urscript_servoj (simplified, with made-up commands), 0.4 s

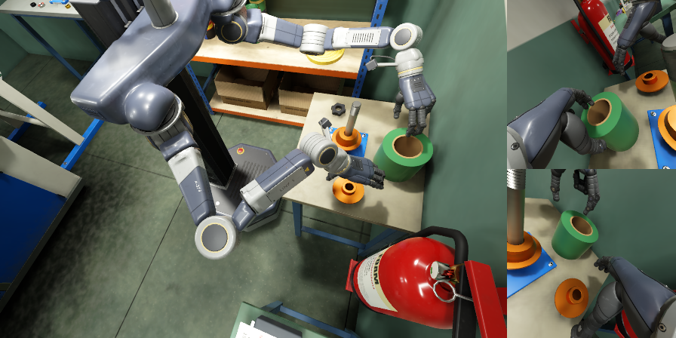R joints 39 75 -85 95 53 -66 39, 556 -103 124, 0 0 -100, 95 33 0, 96, tips 16 -21 118, 21 115 118, 4 116 120, -12 116 116, -28 113 96. L joints 24 66 -47 56 81 -69 -47, 661 99 163, 13 -22 -97, -49 84 -26, 72, tips 15 -3 124, 24 -90 125, 6 -91 125, -10 -41 66, -21 -39 60. Torso joints 471. Base. Camera 497 -450 835, -30 36 -88, 92 35 -17
right: servoj([0.6779, 1.3173, -1.4804, 1.6568, 0.9250, -1.1568, 0.6844])
right: rq_move(0)
right: set_thumb([0.016, -0.021, 0.118])
right: set_index([0.021, 0.115, 0.118])
right: set_middle([0.004, 0.116, 0.120])
right: set_ring([-0.012, 0.116, 0.116])
right: set_little([-0.028, 0.113, 0.096])
left: servoj([0.4246, 1.1480, -0.8195, 0.9781, 1.4077, -1.2032, -0.8121])
left: rq_move(64)
left: set_thumb([0.015, -0.003, 0.124])
left: set_index([0.024, -0.090, 0.125])
left: set_middle([0.006, -0.091, 0.125])
left: set_ring([-0.010, -0.041, 0.066])
left: set_little([-0.021, -0.039, 0.060])
set_torso([0.471])
set_base([0.000, 0.000, 0.0000])

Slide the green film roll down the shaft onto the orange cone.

right: set_thumb([0.016, -0.022, 0.118])
right: set_little([-0.029, 0.114, 0.095])
left: servoj([0.4230, 1.1314, -0.8188, 0.9679, 1.4042, -1.1927, -0.8325])
left: rq_move(114)
left: set_thumb([0.015, -0.015, 0.124])
left: set_index([0.024, -0.079, 0.125])
left: set_middle([0.006, -0.080, 0.125])
set_base([0.000, 0.000, -0.0005])
